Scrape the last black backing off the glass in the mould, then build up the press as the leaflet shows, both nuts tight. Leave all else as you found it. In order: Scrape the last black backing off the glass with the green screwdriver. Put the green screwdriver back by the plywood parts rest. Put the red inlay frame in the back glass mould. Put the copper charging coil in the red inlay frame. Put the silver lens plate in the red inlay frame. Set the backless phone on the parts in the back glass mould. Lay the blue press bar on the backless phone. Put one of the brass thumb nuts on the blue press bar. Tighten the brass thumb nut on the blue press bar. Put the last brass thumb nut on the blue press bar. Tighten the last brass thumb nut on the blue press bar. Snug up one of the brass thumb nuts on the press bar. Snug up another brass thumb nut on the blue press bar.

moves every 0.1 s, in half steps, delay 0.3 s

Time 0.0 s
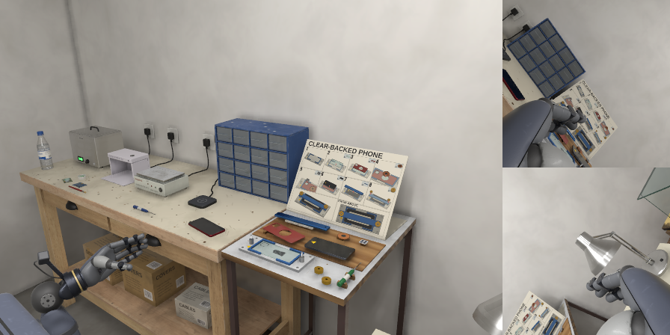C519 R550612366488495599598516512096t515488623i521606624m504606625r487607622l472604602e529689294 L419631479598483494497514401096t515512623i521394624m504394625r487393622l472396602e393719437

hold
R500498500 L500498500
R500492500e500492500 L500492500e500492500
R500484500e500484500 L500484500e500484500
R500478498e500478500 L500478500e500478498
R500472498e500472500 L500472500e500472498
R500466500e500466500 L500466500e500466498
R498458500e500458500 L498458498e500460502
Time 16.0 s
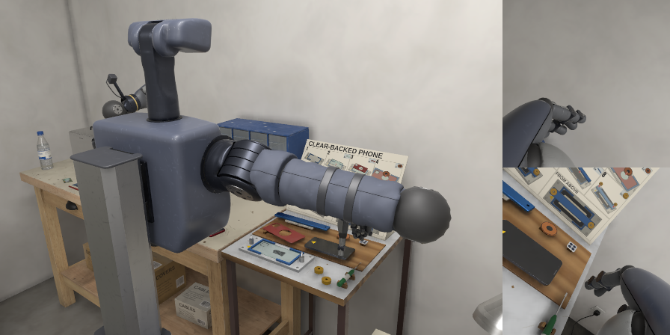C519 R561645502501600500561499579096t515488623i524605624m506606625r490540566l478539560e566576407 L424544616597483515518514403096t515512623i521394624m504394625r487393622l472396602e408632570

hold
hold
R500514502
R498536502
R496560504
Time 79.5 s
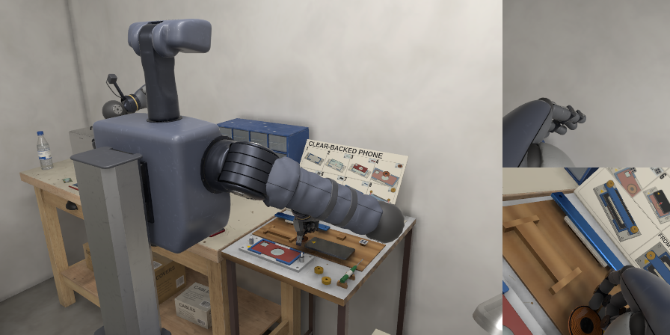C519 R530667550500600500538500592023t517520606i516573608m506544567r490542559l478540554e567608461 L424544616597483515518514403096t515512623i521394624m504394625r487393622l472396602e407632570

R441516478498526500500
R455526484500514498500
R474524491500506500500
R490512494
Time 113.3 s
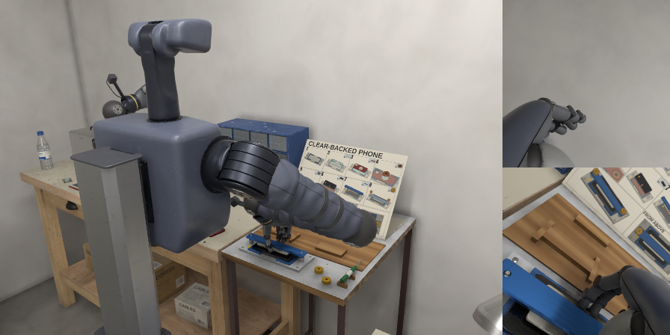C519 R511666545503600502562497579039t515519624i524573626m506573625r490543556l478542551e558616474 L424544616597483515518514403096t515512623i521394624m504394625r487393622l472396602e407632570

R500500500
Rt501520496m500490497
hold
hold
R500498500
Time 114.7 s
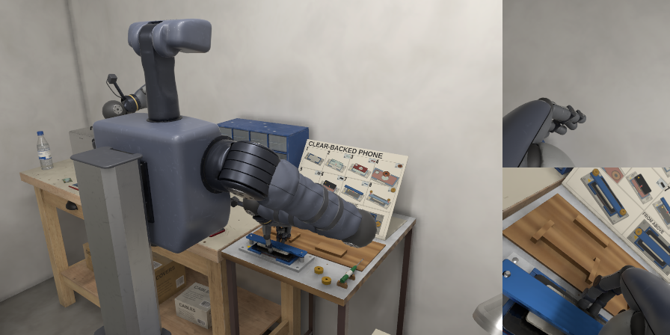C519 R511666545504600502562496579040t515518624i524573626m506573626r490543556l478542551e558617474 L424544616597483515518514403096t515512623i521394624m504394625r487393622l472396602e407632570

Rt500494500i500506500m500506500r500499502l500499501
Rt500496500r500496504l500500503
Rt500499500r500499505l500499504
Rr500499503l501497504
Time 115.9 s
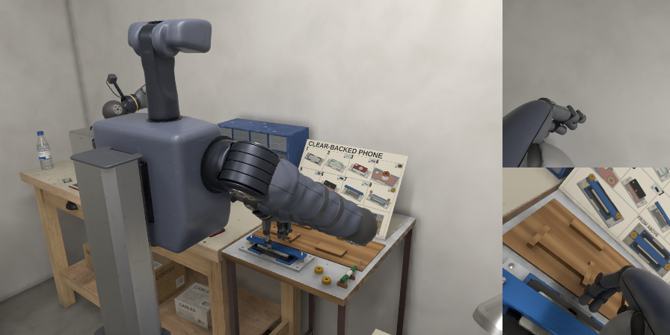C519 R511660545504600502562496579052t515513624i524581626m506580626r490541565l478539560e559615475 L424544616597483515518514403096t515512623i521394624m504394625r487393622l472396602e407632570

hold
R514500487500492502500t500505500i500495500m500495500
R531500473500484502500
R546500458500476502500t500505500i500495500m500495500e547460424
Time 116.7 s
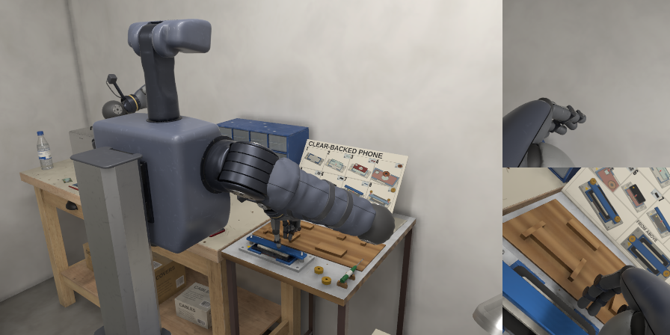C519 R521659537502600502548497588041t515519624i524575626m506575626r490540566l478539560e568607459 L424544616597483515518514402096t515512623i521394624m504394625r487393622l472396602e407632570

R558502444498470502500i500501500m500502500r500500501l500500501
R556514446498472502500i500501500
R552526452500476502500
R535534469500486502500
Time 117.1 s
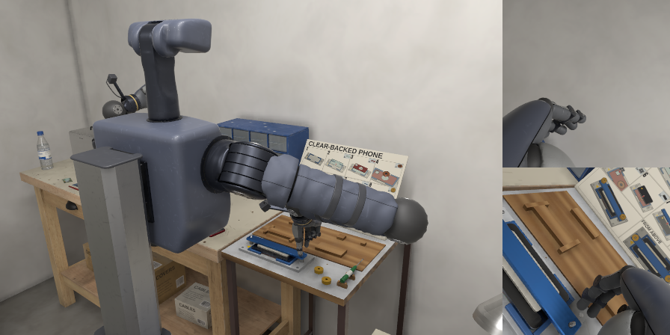C519 R534659524501600500525499597038t515520624i524574625m506574625r490540566l479539560e573593436 L424544616597483515518514402096t515512623i521394624m504394625r487393622l472396602e407632570

R517534485
R508522494500498500500
R502506498
hold
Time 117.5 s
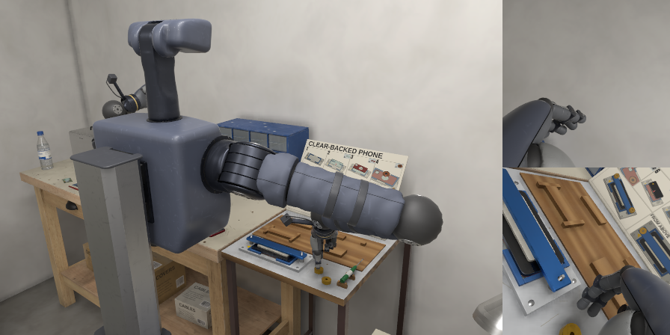C519 R542666517500600500514500599039t515520624i524574625m506574625r490540566l479539560e572589425 L425544616597483515518514403096t515512623i521394624m504394625r487393622l472396602e407632570

hold
R500510500
R498522502
R498524502
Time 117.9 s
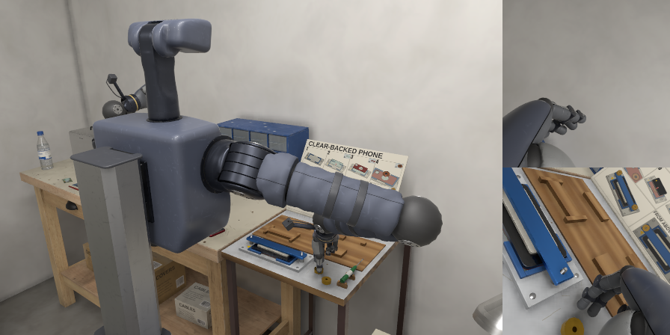C519 R542667517500600500513500599039t515520624i524574625m506574625r490540566l479539560e572589425 L424544616597483515518514403096t515512623i521394624m504394625r487393622l472396602e407632570

R498518500
R500510498
R500504498
hold
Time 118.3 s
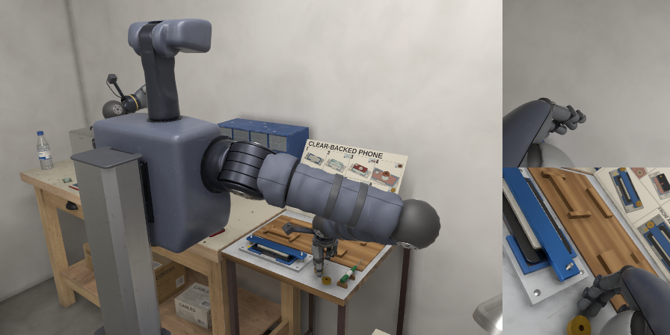C519 R542671517500600500513500599039t515520624i524574625m506574625r490540566l479539560e572591426 L424544616597483515518514402096t515512623i521394624m504394625r487393622l472396602e407632570

hold
Rt500504500i500496500m500496500
Rt500505500i500495500m500495500
Rt500505500i500495500m500495500
Rt500504500i500495500m500495500
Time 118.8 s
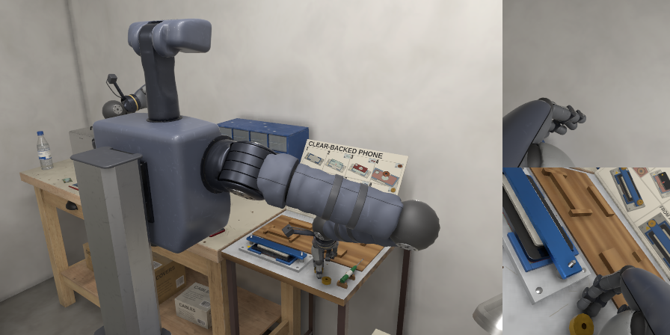C519 R542672517500600500514500599038t515521624i524573625m506573625r490540566l479539560e572591426 L424544616597483515518514403096t515512623i521394624m504394625r487393622l472396602e407632570

Rt500504500i500495500m500495500
Rt500504500i500495500m500495500
Rt500501500i500494500m500495500
Rt500503499i500498499m500499499r500500499
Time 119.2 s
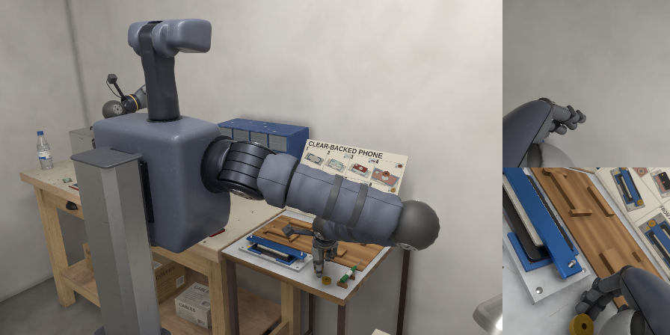C519 R542672517500600500513500599025t515526624i524566626m506566625r490540566l479539560e572591426 L424544616597483515518514403096t515512623i521394624m504394625r487393622l472396602e407632570

Rt501510497i499497498m500498498r500500498l500500498
Rt501516496i499496498m500496498r500500497l501500497
Ri499494498m500494498r500500497
Ri499493498r500500497l501501497
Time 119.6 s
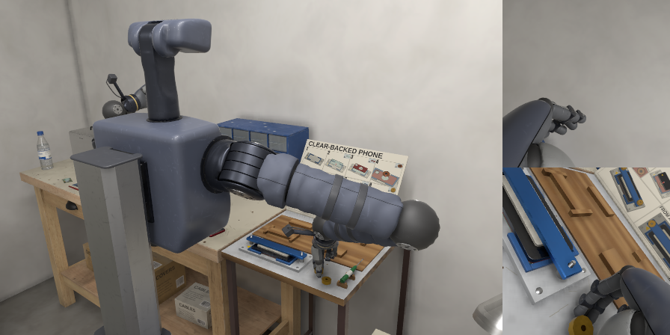C519 R542672517500600500514500599023t515527624i524564625m506565625r490540566l479539559e572591426 L424544616597483515518514403096t515512623i521394624m504394625r487393622l472396602e407632570

Ri499492498r500500497
Rr500500497l500500498
Rr500500497l500500498
R498496502
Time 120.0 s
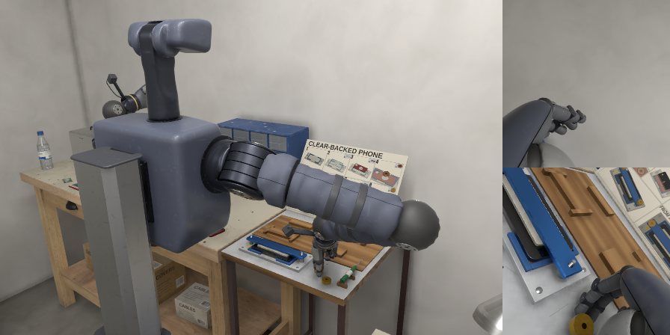C519 R542672517500600500514500599021t515529624i524565625m507565625r490540562l479540556e572591426 L424544616597483515518514403096t515512623i521394624m504394625r487393622l472396602e407632570

R492478506r500501497l500501498e504490510
R485456515
R471440527500502500500
R457436538r499501499l500501499
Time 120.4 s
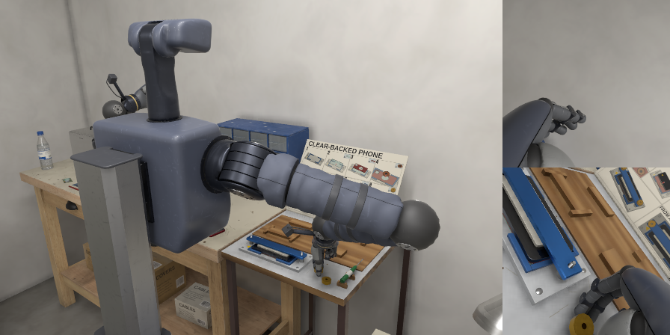C519 R541670517500600500514500599021t515529624i524564625m507565625r491540559l479540553e572590427 L425544616597483515518514403096t515512623i521394624m504394625r487393622l472396602e407632570

R444454550500502500500
R432480561500504500500
R426494565500504500500r500501499l500501499e494544608
R426498565500504500500e486542609
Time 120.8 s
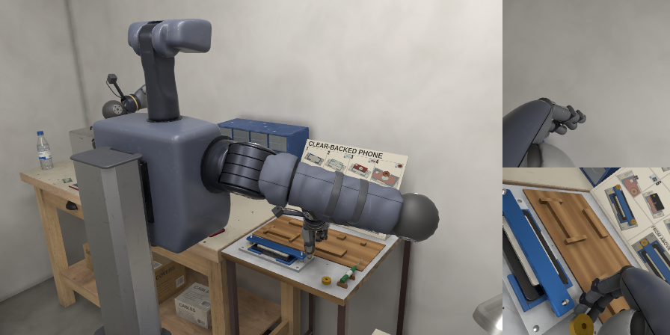C519 R533658525500600500515500599021t515529624i524564625m507565625r490541557l478541552e574591436 L424544616597483515518514403096t515512623i521394624m504394625r487393622l472396602e407632570

R426500565500504500500e476540609
R424500563500504500500
R426500563500504500500
R426500563500504500500
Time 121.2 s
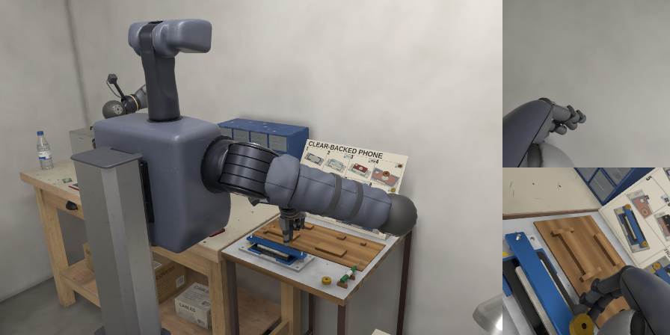C519 R516657539500600500518500598021t515529624i524564625m507565625r490542556l478542551e571601459 L425544616597483515518514403096t515512623i521394624m504394625r487393622l472396602e407632570

R428502563502504500500e448526592
R432506559502504500500e447520582
R448510544e456514560
R465514527500502500500e467514535
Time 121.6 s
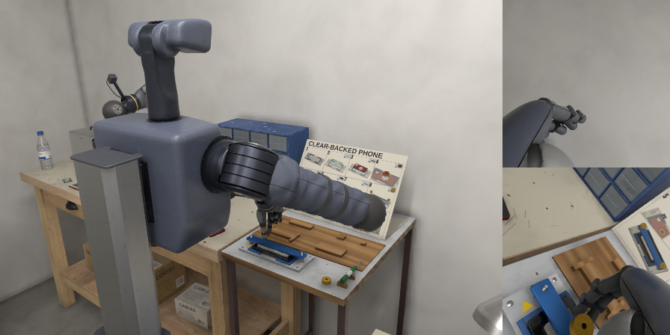C519 R500658553500600500521500598021t515529624i524564625m507565625r490542556l478542551e560608481 L424544616597483515518513403096t515512623i521394624m504394625r487393622l472396602e407632570

R486510513
hold
R500498500
hold
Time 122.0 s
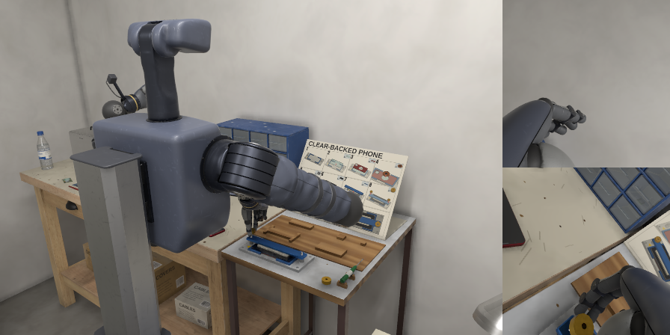C519 R491660560500600500523500597021t515529624i524564625m507565625r490542556l478542551e553611490 L424544616597483515518513403096t515512623i521394624m504394625r487393622l472396602e407632570

R500500500
R500506500
R500512498
R500510498500504502500
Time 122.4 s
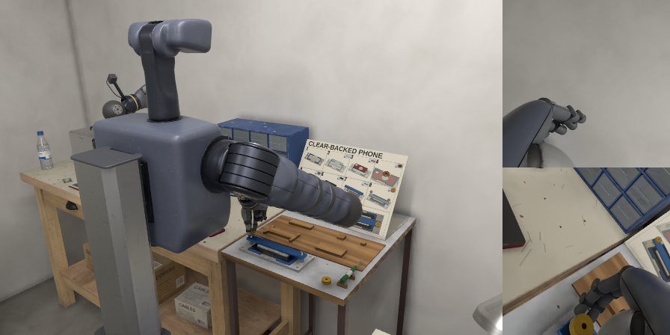C519 R491660561500600500523500597021t515529624i524564625m507565625r490542556l478542551e553611490 L424544616597483515518514402096t515512623i521394624m504394625r487393622l472396602e407632570

R500506500498508502500
R500502500500516500500
R500500500500526500500
R500500500500530500500
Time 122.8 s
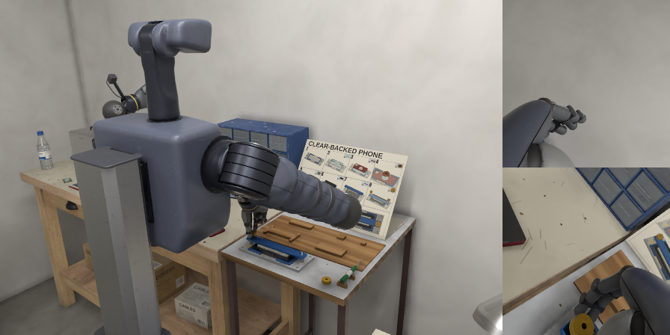C519 R491662560499600499526501597021t515529624i524564625m507565625r490542556l478542551e552613489 L425544616597483515518514402096t515512623i521394624m504394625r487393622l472396602e407632570

R500500500500532498500
R500500498500532498500e475512517
R500500498500530500500
R500500500500522500500
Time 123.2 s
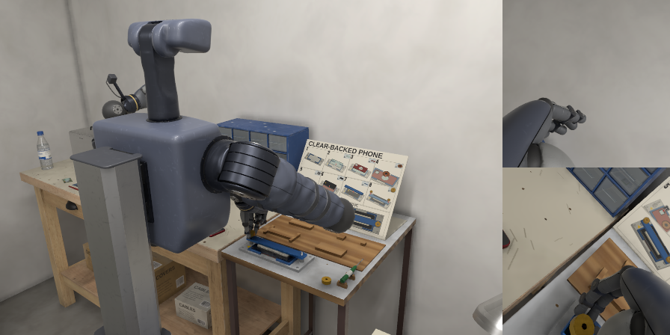C519 R491662560499600500546500589021t515528624i524564625m507565625r490542556l478542551e547617492 L424544616597483515518514403096t515512623i521394624m504394625r487393622l472396602e407632570

R500500500500516500500t503513496r500501500
R500500498
hold
hold
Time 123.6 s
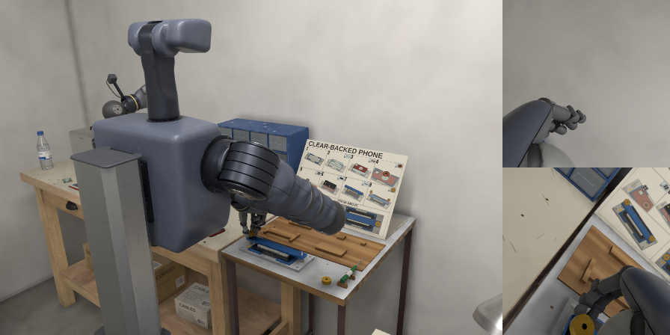C519 R491662561499600500561500579021t515528624i524564625m507565625r490542556l478542551e543619494 L424544616597483515518514403096t515512623i521394624m504394625r487393622l472396602e407632570

hold
R500500502t501510498i499495499m499495498
R502500504t500503499i500498499m500498499
R504500504t500499500i500501500m500501500
R506500506t500499500i500503500m501503500
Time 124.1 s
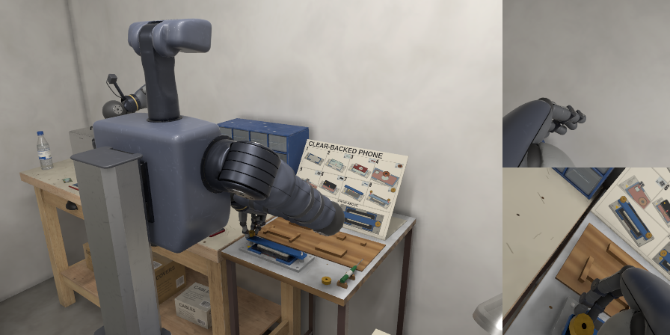C519 R491662561499600500562500579021t516528624i524564625m506564625r490543556l478542551e543619494 L424544616597483515518514402096t515512623i521394624m504394625r487393622l472396602e407632570

R506500508t500498499i500504500m500504500
R506502508t500498499i500505500m500505500
R506502508t500491499i500512500m500512500r500499502l501498503
R506500508t500482500i500519501m500519501r500498506l501497504
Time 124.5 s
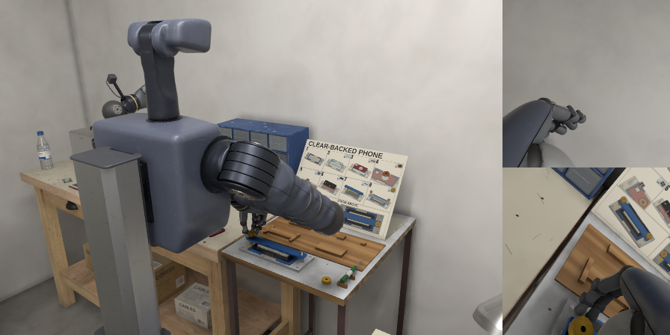C519 R492662561499600500561500579029t515523624i524567625m507567625r490543556l478542551e543618494 L424544616597483515518514403096t515512623i521394624m504394625r487393622l472396602e407632570

R508500508t500475499i500521500m500521500r500499504l500499503
R506502508t500484500l500499502
R504500508500500498500t500495500r500500502l500500502
R504500506t500502501i499502500
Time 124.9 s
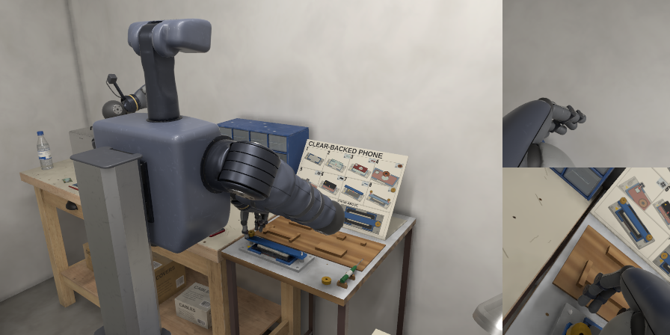C519 R494662563499600500562500579068t515504624i524586626m507586625r490541561l478540554e543618494 L424544616597483515518514402096t515512623i521394624m504394625r487393622l472396602e407632570

R504500504r500500502l500500502
R504500504t500502500r500500502
R504500504r500500502l500500502
R502500504r500500502
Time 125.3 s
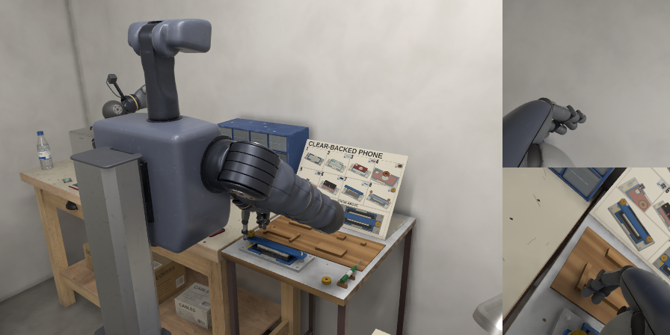C519 R495663565500600500562500579079t515499624i524593625m507593625r490541563l478540557e543618495 L424544616597483515518514403096t515512623i521394624m504394625r487393622l472396602e407632570

R502500502
R500500502r500499501l501500501
Rr500499501
hold
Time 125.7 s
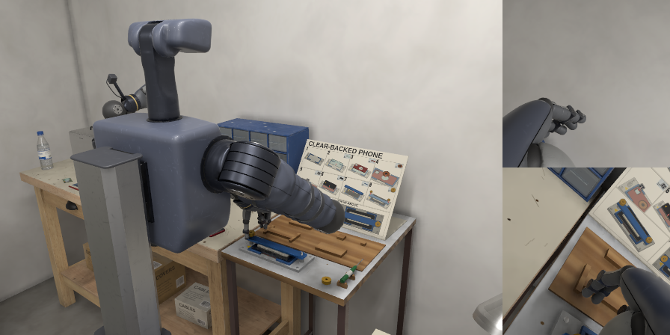C519 R495663565500600500562500579078t515500624i523593625m507593625r490541565l478540558e543618495 L424544616597483515518514403096t515512623i521394624m504394625r487393622l472396602e407632570

Rl500499501
hold
R502500502
R505500518
R505498534
R505498534e495488518
R511498530t500507501
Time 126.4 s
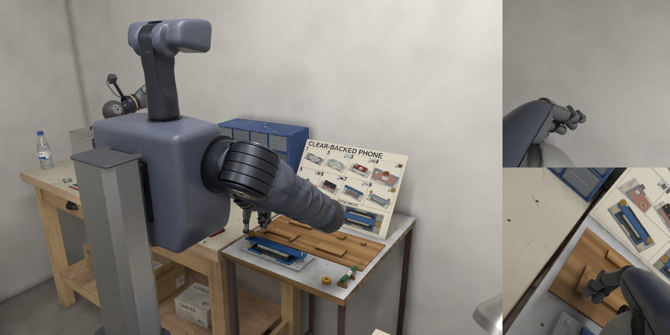C519 R495663567500600500561500579081t514498624i523593625m507593625r490540566l478539560e543617495 L424544616597483515518514403096t515512623i521394624m504394625r487393622l472396602e407632570

R517500521t498508501
R524500511t496509501
R528500499t495509501
R528502491t493507501
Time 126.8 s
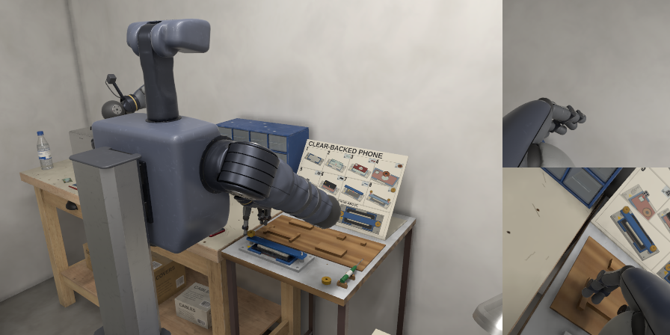C519 R496663573500600500562500579082t519496624i523593625m507593625r490540566l478539560e541616498 L424544616597483515518513403096t515512623i521394624m504394625r487393622l472396602e407632570

R525502483t489505500
R519504477t488500499
R509504476t490495499
R499502476t493492499
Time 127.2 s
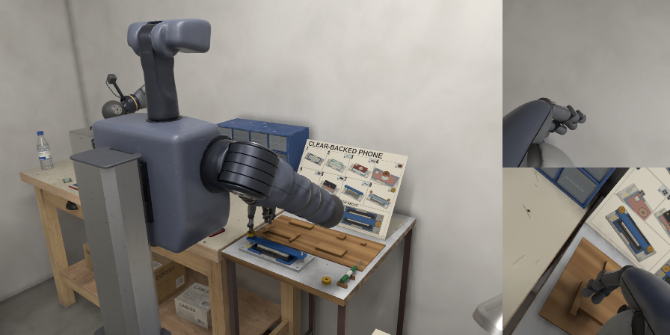C519 R501662573500600500562500578070t519508625i523593625m507593625r490540566l478539560e544615496 L424544616597483515518513403096t515512623i521394624m504394625r487393622l472396602e407632570

R487502480t497491499
R479500487t501491499
R478500497t503493499
R476500505t507493500
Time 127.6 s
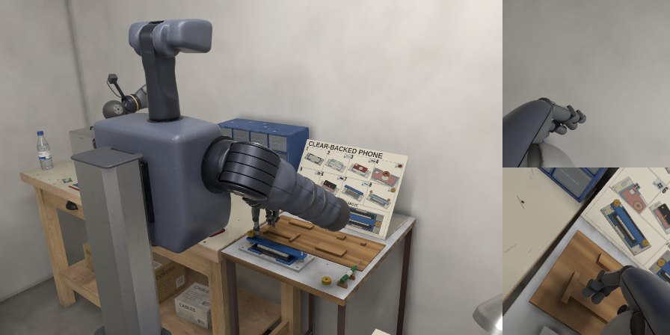C519 R502663568500600500562500579074t508504624i523593625m507593625r490540566l478539560e546616493 L425544616597483515518514402096t515512623i521394624m504394625r487393622l472396602e408632570

R476500513t510495500e485496519
R481498521t513499501
R489498526t516502502
R501498530t518506502
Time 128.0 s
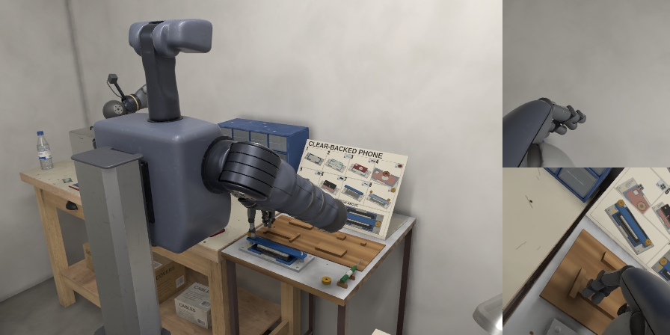C519 R498663568500600500561500579083t503495622i523593625m507593625r490540566l478539560e544616495 L425544616597483515518514403096t515512623i521394624m504394625r487393622l472396602e408632570

R515498527t512510502
R523500517t504510501
R524500503t499507501
R522498491t497505501
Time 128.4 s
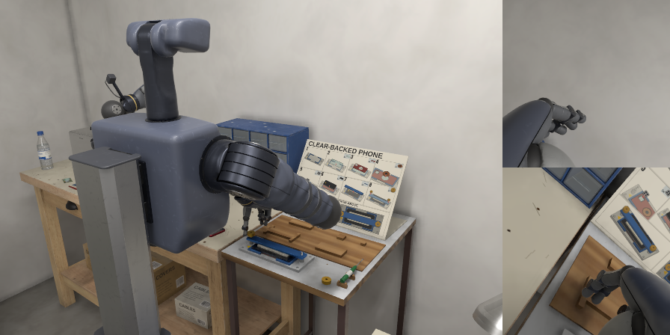C519 R496663573500600500561500579082t522496624i523593625m507593625r490540566l478539560e542616498 L424544616597482515518513403096t515512623i521394624m504394625r487393622l472396602e407632569

R517498483t495502500
R515502479t493498500
R507502478t491494500
R499504474t489491499
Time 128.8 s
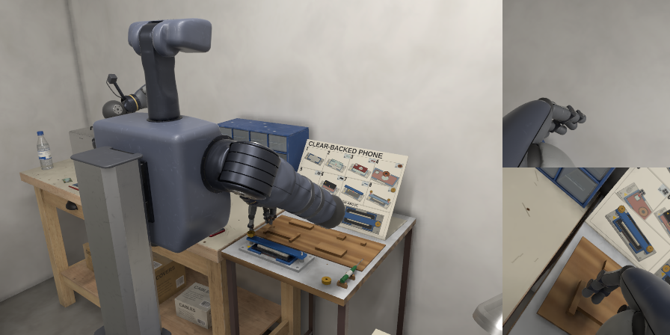C519 R501662572500600500562500579071t525508625i523593625m507593625r490540566l478539560e544615496 L424544616597483515518514403096t515512623i521394624m504394625r487393622l472396602e407632570

R489504476t488487499
R479504481t490484498
R470502491t495482498
R468500501500498500500t501484498e487500517
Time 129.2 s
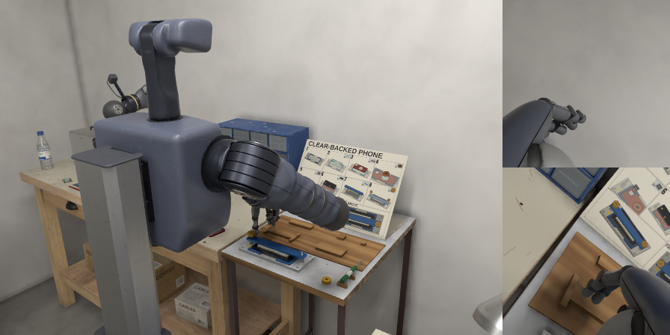C519 R502663569500600500562500578066t514512625i523593625m507593625r490540566l478539560e546616494 L425544616597483515518513402096t515512623i521394624m504394625r487393622l472396602e408632570

R472500511t507488499
R481500519t511495500
R491498524t513501501
R501498526t513505502
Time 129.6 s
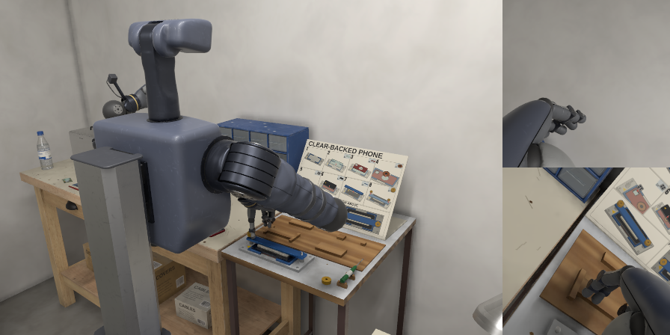C519 R498663568500600500561500579086t503492622i523593625m507593625r490540566l478539560e544616496 L425544616597483515518514403096t515512623i521394624m504394625r487393622l472396602e407632570

R513498522t509509502
R521500515t503510501
R524500503t499510501
R526500493t495508501
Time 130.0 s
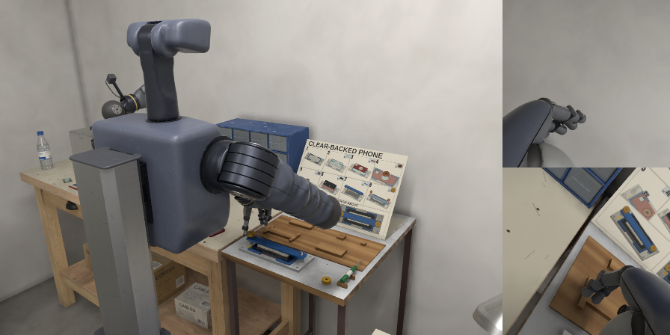C519 R496663573500600500561500579087t520491623i523593625m507593625r490540566l478539560e542616498 L424544616597483515518514403096t515512623i521394624m504394625r487393622l472396602e407632570

R523500485t493506501
R519502479
R511504474t489498500
R499504474t487494499
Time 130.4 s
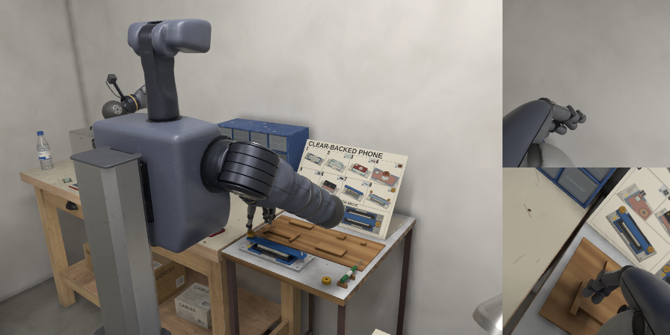C519 R501662573500600500562500579073t527505624i523593625m507593625r490540566l478539560e544615496 L424544616597483515518513403096t515512623i521394624m504394625r487393622l472396602e407632570

R487504476t486489499
R477504483t490486498
R474502493t496485498e490500508
R474500501t502487499e489498514
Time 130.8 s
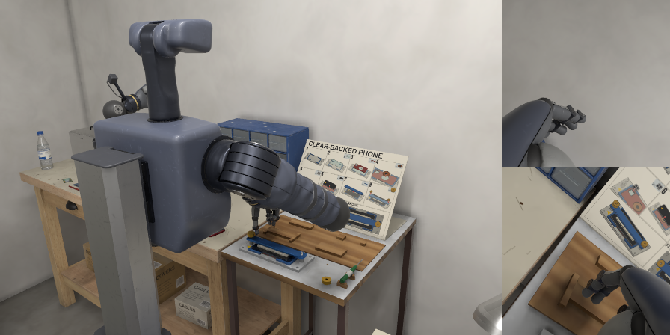C519 R502662569500600500562500578067t512511624i523593625m507593625r490540566l478539560e546616494 L425544616597483515518514402096t515512623i521394624m504394625r487393622l472396602e408632570

R480500503t507491500
R488500502t511495501
Rt512499501
Rt512502501
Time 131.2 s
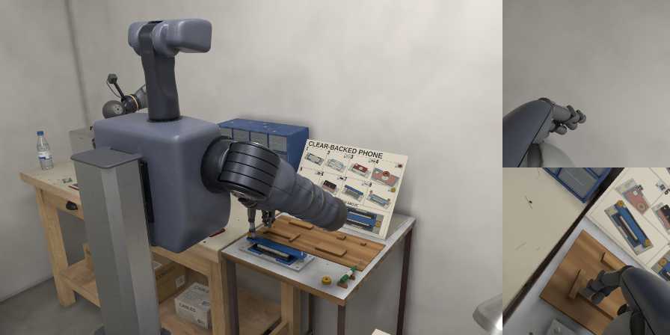C519 R498663568500600500561500579083t504495622i523593625m507593625r490540566l478539560e544616495 L425544616597483515518514402096t515512623i521394624m504394625r487393622l472396602e407632570

Rt512505501
Rt511506502
Rt510508502
Rt508509501
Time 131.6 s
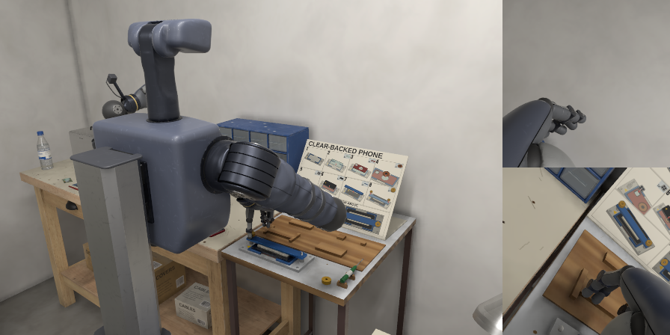C519 R498663567500600500561500579085t512493623i523593625m507593625r490540566l478539560e544616495 L424544616597483515518514403096t515512623i521394624m504394625r487393622l472396602e407632570

Rt506511501
Rt504512501
R500500512t501512501
R497500520t498512501
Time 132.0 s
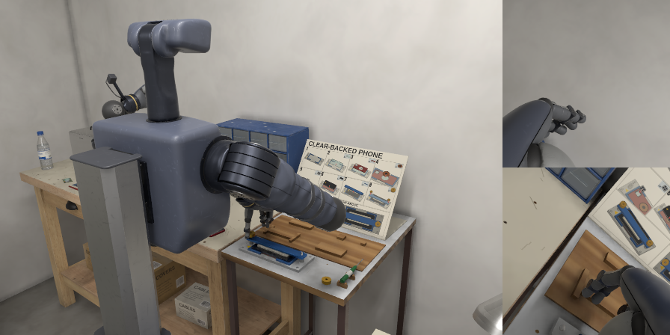C519 R497663567500600500561500579084t520494624i523593625m507593625r490540566l478539560e544616495 L424544616597483515518514403096t515512623i521394624m504394625r487393622l472396602e407632570

R499500524t496513501
R505500524t495512501
R513500518t493510501
R518500511t493506500
